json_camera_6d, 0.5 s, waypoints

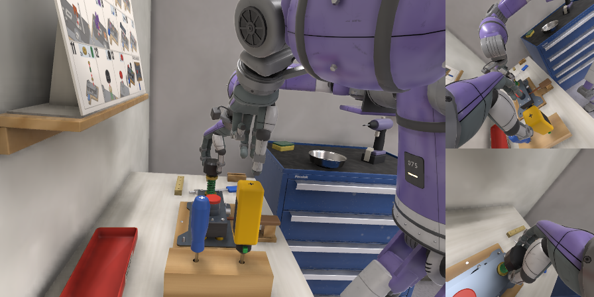R -28 45 759, -9 96 26, -53 -26 81, 49, tips 14 13 124, 24 77 126, 6 77 126, -10 40 66. L 51 16 459, -9 96 26, 6 27 -96, 66, tips 15 -6 124, 24 -87 125, 6 -87 125, -10 -40 66. Base. Camera 403, 9 -96 -26
{"right": {"position": [-0.028, 0.045, 0.759], "rotation": [-0.845, 0.063, -0.531, -0.527, -0.263, 0.808], "gripper": 0.049, "thumb": [0.014, 0.013, 0.124], "index": [0.024, 0.077, 0.126], "middle": [0.006, 0.077, 0.126], "ring": [-0.010, 0.040, 0.066]}, "left": {"position": [0.051, 0.016, 0.459], "rotation": [0.995, 0.067, 0.076, 0.055, 0.269, -0.961], "gripper": 0.066, "thumb": [0.015, -0.006, 0.124], "index": [0.024, -0.087, 0.125], "middle": [0.006, -0.087, 0.125], "ring": [-0.010, -0.040, 0.066]}, "base": [0.000, 0.000, 0.000]}

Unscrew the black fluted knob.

{"right": {"position": [-0.027, 0.045, 0.760], "rotation": [-0.546, 0.177, -0.819, -0.834, -0.204, 0.512], "gripper": 0.030, "thumb": [0.016, 0.036, 0.121], "index": [0.023, 0.066, 0.124], "middle": [0.006, 0.067, 0.122], "ring": [-0.010, 0.040, 0.063]}, "left": {"position": [0.051, 0.016, 0.460], "rotation": [0.995, 0.067, 0.076, 0.055, 0.269, -0.961], "gripper": 0.067, "thumb": [0.015, -0.006, 0.124], "index": [0.024, -0.088, 0.125], "middle": [0.006, -0.088, 0.125], "ring": [-0.010, -0.040, 0.067]}, "base": [0.000, 0.000, 0.000]}
